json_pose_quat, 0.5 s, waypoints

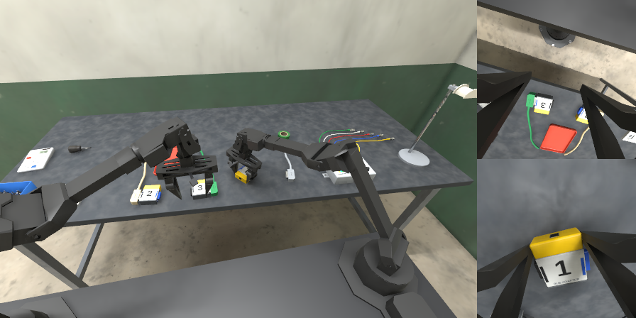R 494 -148 25, 2 2 -100, 77 64 3, 62. L 285 36 198, -6 -1 -100, 0 100 -1, 66. Camera -124 -16 665, 74 -14 -66, -19 -98 0
{"right": {"position": [0.494, -0.148, 0.025], "rotation": [0.006, 0.426, 0.904, 0.016], "gripper": 0.062}, "left": {"position": [0.285, 0.036, 0.198], "rotation": [0.032, -0.002, -0.999, 0.005], "gripper": 0.066}}

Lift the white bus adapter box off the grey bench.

{"right": {"position": [0.484, -0.137, 0.038], "rotation": [0.008, 0.474, 0.880, 0.016], "gripper": 0.056}}
